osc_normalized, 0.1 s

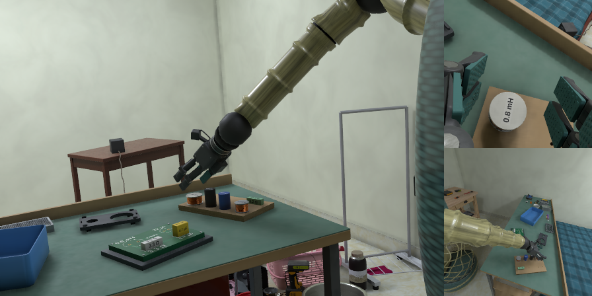R 957 -397 93, 77 -6 -64, -7 -100 0, 74. Camera -1 696 421, 60 -78 -17, -80 -60 -8

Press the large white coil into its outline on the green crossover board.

[-0.001, 0.001, -0.062, 0.000, 0.000, 0.000, -0.32]
